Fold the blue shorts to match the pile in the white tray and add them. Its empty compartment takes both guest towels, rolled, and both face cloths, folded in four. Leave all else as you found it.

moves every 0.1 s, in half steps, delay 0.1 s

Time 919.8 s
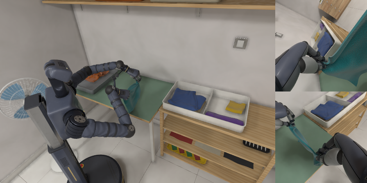C537 R452719532485574566598519501000t515539626i520551626m504548626r487547622l472549610e462723438 L480719578537591520421520558000t515459625i524450626m506450626r490457556l478459551e366692592

R498500499
hold
R498502496 L499502497
R495508492e504500493 L497508493
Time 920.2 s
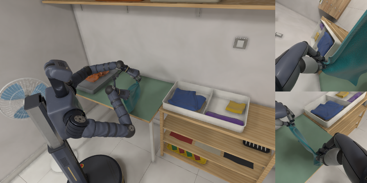C537 R452720532485574566598519501000t515539626i520551626m504548626r487547622l472549610e462723438 L480720578537591520421520558000t515459625i524450626m506450626r490457556l478459551e366692592

R495516490498500499500e510494487 L495518490
R495526490e511494481 L494528487
R498534487e506504475 L498534487501502503500
R504536489499500502500e499514474 L506536490
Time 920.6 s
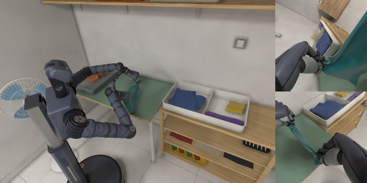C537 R451724530486574566598518501000t515539626i520551626m504548626r487547622l472549610e464722436 L479724576537591520421519558000t515459625i524450626m506450626r490457556l478459551e365693592

R512536488500502504500e498516473 L513534489502500501500
R519532488501502505500 L519532488503498502500
R525528485500502507500 L524530487503498502500
R528524484500502507500 L527524486503498502500
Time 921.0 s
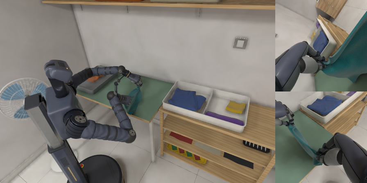C537 R453731528484574566598521500000t515539626i520551626m504548626r487547622l472549610e464725430 L482731574535591522421517558000t515459625i524450626m506450626r490457556l478459551e368696591

R528522484500502507500 L528522484504498505500
R531520484500502507500 L531518484505498503500
R531516484500502507500 L530516485505498503500
R524510487499502506500 L524512487
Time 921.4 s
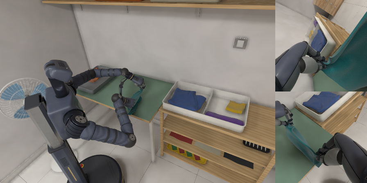C537 R461736524481572566596528498000t515539626i520551626m504548626r487547622l472549610e464727421 L489736570532591525419512558000t515459625i524450626m506450626r490457556l478459551e377698587

R515504490 L517506491502500501500
R508502495 L508502498
hold
hold
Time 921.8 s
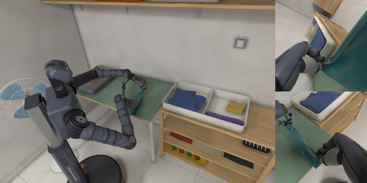C537 R463737523480573566596529497000t515539626i520551626m504548626r487547622l472549610e464727419 L491737569531591526419511558000t515459625i524450626m506450626r490457556l478459551e380698586

hold
R498498499502500501500
hold
R501500498
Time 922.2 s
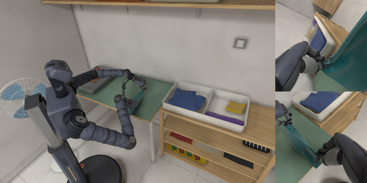C537 R463737523480572566596529497000t515539626i520551626m504548626r487547622l472549610e464728419 L491737569531591526419512558000t515459625i524450626m506450626r490457556l478459551e380698586

hold
hold
hold
hold
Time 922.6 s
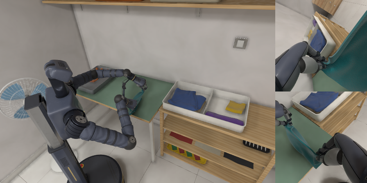C537 R463737523480572566596529498000t515539626i520551626m504548626r487547622l472549610e464728419 L491737569531591526419512558000t515459625i524450626m506450626r490457556l478459551e380698586

hold
hold
hold
hold
R505498496499502502500 L505498496502498501500
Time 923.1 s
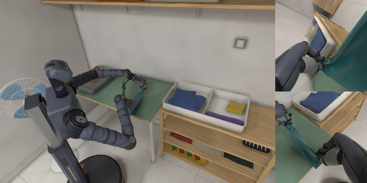C537 R463737523480572566596529497000t515539626i520551626m504548626r487547622l472549610e464728419 L491737569531591526419512558000t515459625i524450626m506450626r490457556l478459551e380698586

R511496493 L511496493
R518496490500502504500 L519496488502500501500
R524496487501502505500 L524496487503498502500
R525498485501502505500e508492479 L524496487503498502500
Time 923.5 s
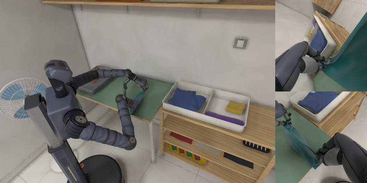C537 R467736521479572567595532496000t515539626i520551626m504548626r487547622l472549610e464727417 L495737567530591527418510557000t515459625i524450626m506450626r490457556l478459551e384698584

R525498485501502505500e508492479 L524498487503498502500e529488487
R524498487500502507500e504494481 L524500487502498504500
R524502487500502507500e503496483 L524498487503500502500
R524502487501502505500 L524502487503500502500
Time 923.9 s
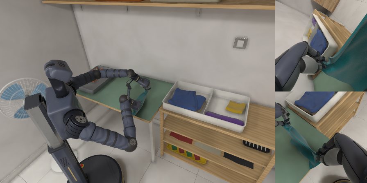C537 R472737518476570567593537495000t515539626i520551626m504548626r487547622l472549610e465726413 L500736564528591530417507556000t515459625i524450626m506450626r490457556l478459551e390696581

R524502487501502505500 L524504487503498502500
R518504490500500504500 L521502489503498502500
R511502493500500504500 L513502494
R505500496
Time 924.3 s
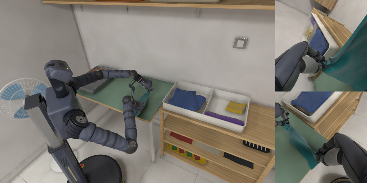C537 R476737516474569568591540494000t515539626i520551626m504548626r487547622l472549610e466725410 L504737562526591532417504555000t515459625i524450626m506450626r490457556l478459551e395696578

L502500501500500500500
R500500500
hold
hold
hold
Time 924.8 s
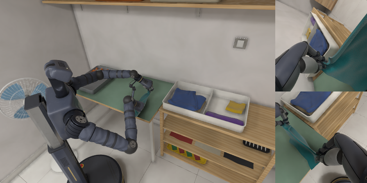C537 R476737516474569568591540494000t515539626i520551626m504548626r487547622l472549610e466725410 L504737562526591532417504555000t515459625i524450626m506450626r490457556l478459551e396696578

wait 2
R498498496 L497498498
R494496494 L493496496
R489492491 L490492494
R486490492 L486490492
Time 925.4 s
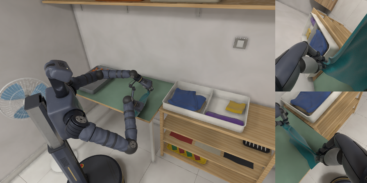C537 R475737515474569568591540494000t515539626i520551626m504548626r487547622l472549610e466725410 L503736561526591531417504555000t515459625i524450626m506450626r490457556l478459551e395696578

R486490492498500499500 L486490492
R486490492 L486490492
R486490492 L487490490
R487492490 L488492493
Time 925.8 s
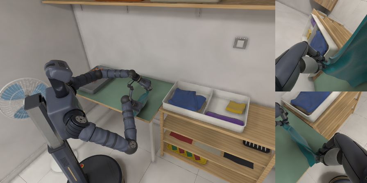C537 R473734514475570567592540493000t515539626i520551626m504548626r487547622l472549610e466725410 L500734559526591532417504555000t515459625i524450626m506450626r490457556l478459551e393695580

R488492493 L490492494
R491494495 L493494496
L497498498
hold
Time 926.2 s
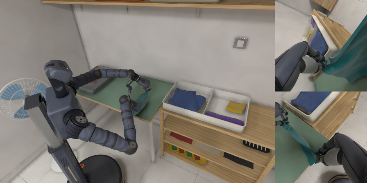C537 R471733512475570567592540493000t515539626i520551626m504548626r487547622l472549610e466725409 L498733558526591532417504555000t515459625i524450626m506450626r490457556l478459551e392694581

hold
hold
hold
R493490503499500497500 L495492504500502500500
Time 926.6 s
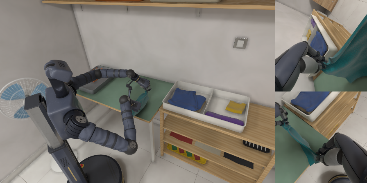C537 R471733512474570567591540493000t515539626i520551626m504548626r487547622l472549610e466725409 L498733558526591532417504555000t515459625i524450626m506450626r490457556l478459551e391694581

R488482509500498496500 L490482508498502499500
R480474514501498494500 L483474513
R476470516501498494500 L478472517498502496500
R475468518501498494500 L477470519498502496500
